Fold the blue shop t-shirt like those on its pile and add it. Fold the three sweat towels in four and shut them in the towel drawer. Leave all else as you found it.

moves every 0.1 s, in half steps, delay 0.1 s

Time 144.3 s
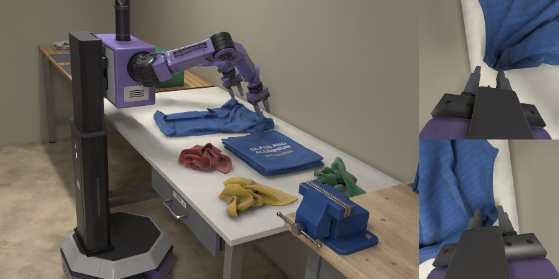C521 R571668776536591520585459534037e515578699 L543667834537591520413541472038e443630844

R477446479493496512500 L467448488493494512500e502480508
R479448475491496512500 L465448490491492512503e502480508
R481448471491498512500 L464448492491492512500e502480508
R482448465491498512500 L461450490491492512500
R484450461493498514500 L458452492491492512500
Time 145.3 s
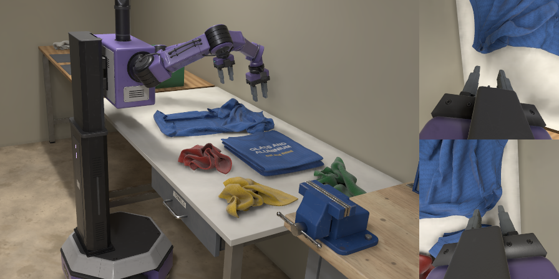C521 R564647762519598511588478542043e510570686 L527646830519598511411522460041e441620850

R492464452492498510500 L456466496492494510500e483460527
R494474462494498508500 L464476498494494508500
R499484478 L478486499496496506500
L490494498
R502498496498500502500
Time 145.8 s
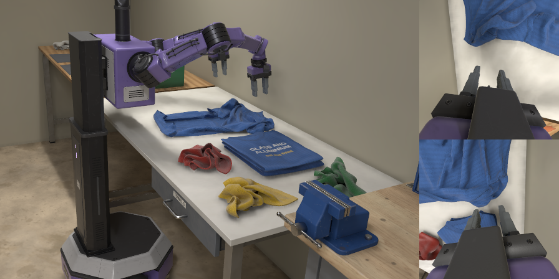C521 R562640754513599507589485544043e509569682 L519640830513599507412514455041e438614854

hold
hold
hold
B497500500
B489500500
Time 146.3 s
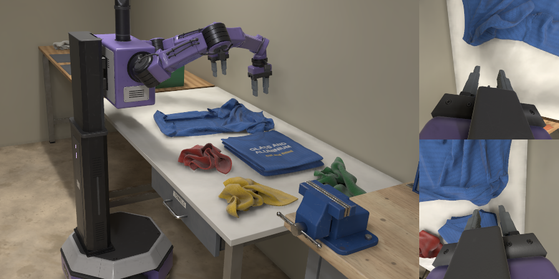C521 R563640753512599506589486544043e509569682 L519640829512599507412514455041e438614854

B477500500
L494496498500500500500 B465500499
B454500498
B445500498
B438500498
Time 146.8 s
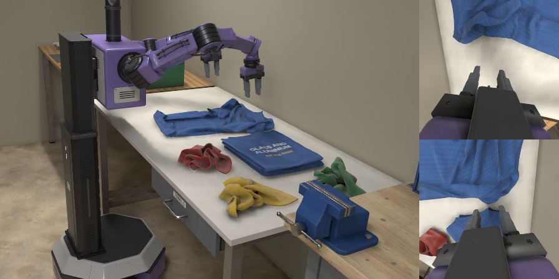C521 R549641746512599506589487544043e492569673 L505641822512599506412513455041e421614845

B434500499
B431500499
B431500499
B434500499
B440500500
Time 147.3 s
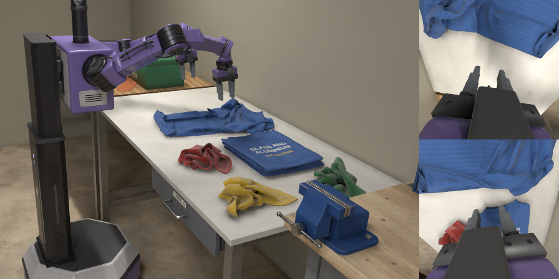C521 R518640729512599506589486543043e461569656 L474640805512599506411514455041e391614828

R502502502 B447500500
B456500500
B467500500
B479500500
B491500500
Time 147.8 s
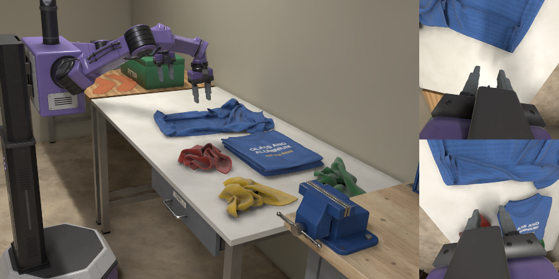C521 R497640717513599506589486543043e443569646 L453640793512599507412514456041e373614818

hold
hold
hold
hold
hold
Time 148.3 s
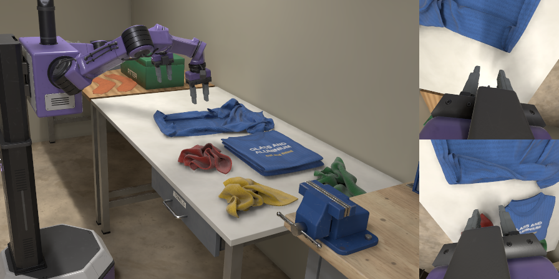C521 R497641717512599506589486543043e443569646 L453641793512599506411513456041e373614818

hold
hold
hold
R500488500e500490500 L500490500e500490500
R498472500e500472500 L498472500e500472500
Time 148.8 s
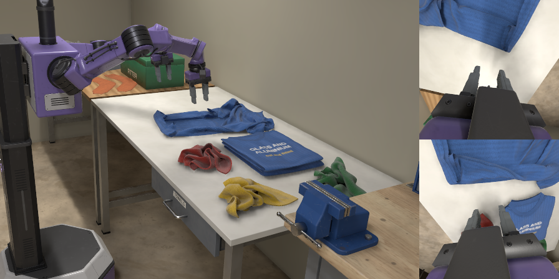C521 R497641717512599506589486543043e443569646 L453640793512599506411513456041e373614818

R500452500e500454500 L500452500e500454500
R498444500e500444500 L498442500e500444500
R500442500e500442500 L500442500e500442500
R500452500e500450500 L500452500e500452500
R500470500e500468500 L500470500
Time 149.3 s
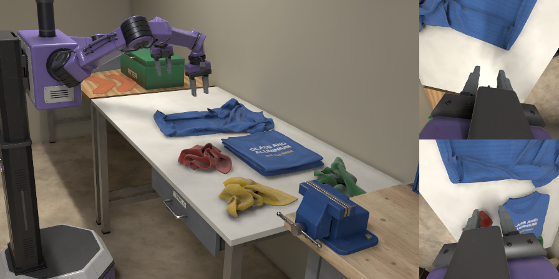C521 R496631717512599506589486543043e443558646 L453630793512599506411514456041e373603818

hold
hold
hold
R486512507500502502500 L498512492500502502503
R471526513498502504500 L495528484498502504500
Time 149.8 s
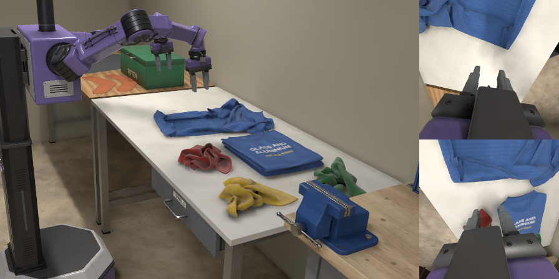C521 R496628717512599506589486543043e443557646 L453628793512599506411513456043e373602818

R453546522496504506500 L495548474496504506500
R441560527496504506500 L495560470496504506500
R433568531496504508500 L494568466496506508500e501538488
R430570533496506508503 L492572464496506508500e503544484
R430570533496506508500 L492572462496508508500e505544482
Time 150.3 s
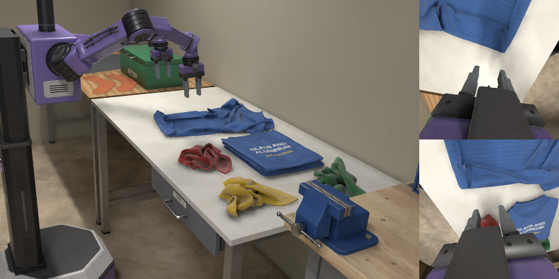C521 R486639722508600504591491541043e443557651 L452639788508600504410509458044e373608816

R430570533496506508500 L492572464496506508503e505540482
R430570533496506510500 L492570464496506508500e503538482
R431568531496506510500 L492568464496506508500e503534482
R443558527 L493558470496506506500e503530484
R455544520498502506500 L495544476496504504500e501524488
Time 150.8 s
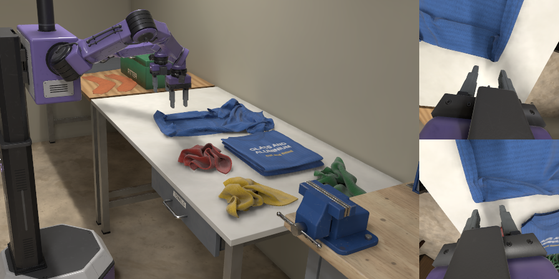C521 R471653729502600501593498537046e445559660 L450653780502600501407502462047e374615812

R473526511 L497526486
hold
hold
hold
hold
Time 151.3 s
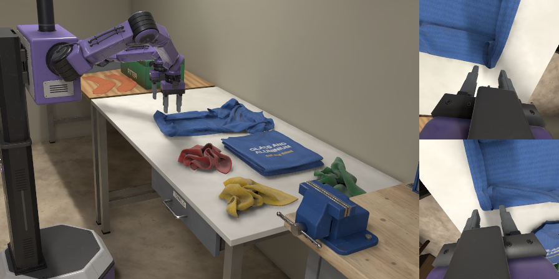C521 R467658731500600500593500537046e445560662 L450658778500600500407500463047e374617811

R508508502 L506508504
R516518503500502500500 L512518505500502500500
R524532503 L520532507
R528542503 L524542509
R524548501500502498500 L522548507500502500500e509522476
R518552501500502498500e513534515 L516552505e505526478
